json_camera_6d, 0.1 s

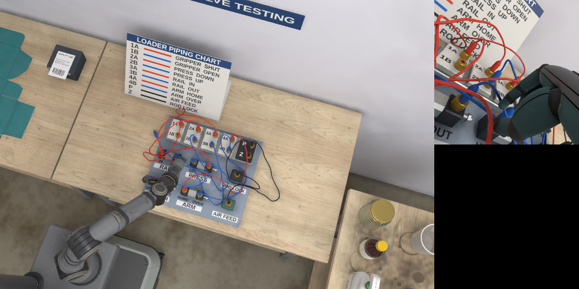R -144 77 1918, 10 -1 100, 53 -84 -6, 7, tips 13 25 104, 13 53 106, 5 37 62. Base. Camera 1957, 2 -29 -96
{"arm": {"position": [-0.144, 0.077, 1.918], "rotation": [-0.840, -0.537, 0.078, 0.534, -0.843, -0.059], "gripper": 0.007, "thumb": [0.013, 0.025, 0.104], "index": [0.013, 0.053, 0.106], "middle": [0.005, 0.037, 0.062]}, "base": [0.000, 0.000, 0.000]}

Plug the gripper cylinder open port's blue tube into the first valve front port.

{"arm": {"position": [-0.146, 0.075, 1.924], "rotation": [-0.840, -0.537, 0.078, 0.534, -0.843, -0.059], "gripper": 0.002, "thumb": [0.013, 0.027, 0.104], "index": [0.013, 0.050, 0.105], "middle": [0.005, 0.036, 0.062]}, "base": [0.000, 0.000, 0.000]}
